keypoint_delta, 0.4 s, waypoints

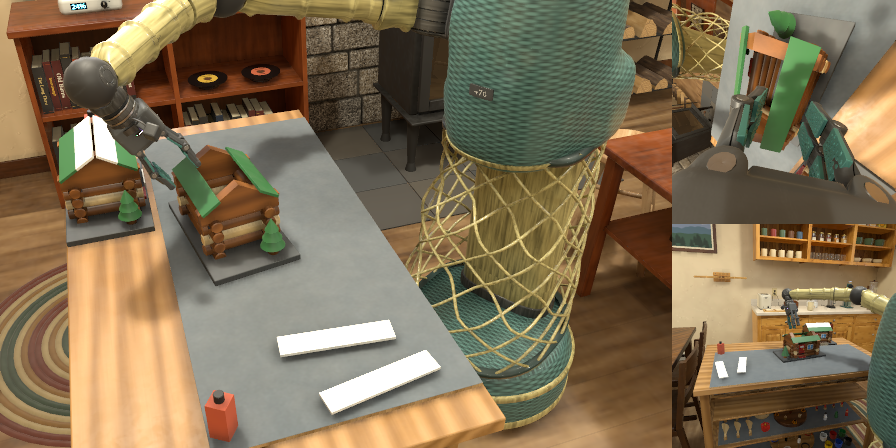R -309 658 1135, 47 85 25, -75 53 -40, 52. Base. Camera 851, 0 57 82, 100 1 0

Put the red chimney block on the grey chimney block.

R497498500502500499502500501 B500500500
